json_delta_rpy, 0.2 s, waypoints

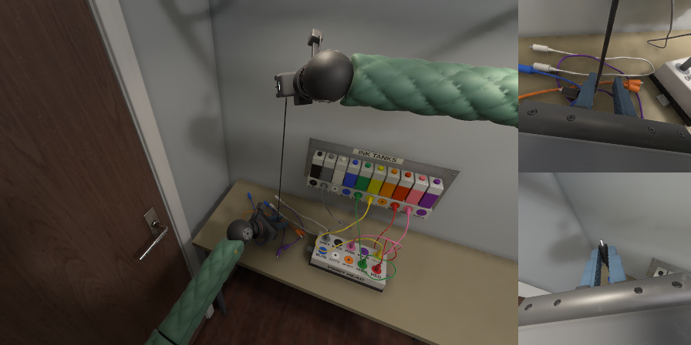R 774 -43 1425, 86 28 -43, 31 -95 0, 13. L 758 -60 901, 57 -71 -40, -78 -63 0, 26. Base. Camera 148 1 1672, 76 4 -65, 4 -100 0

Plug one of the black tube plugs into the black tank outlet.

{"right": {"position": {"x": -0.9, "y": -2.3, "z": 34.7}, "rotation": {"roll": 0.0, "pitch": -1.5, "yaw": -4.3}, "grip": 0.00}, "left": {"position": {"x": -1.1, "y": -0.5, "z": -4.7}, "rotation": {"roll": 0.5, "pitch": 0.3, "yaw": -0.4}}}
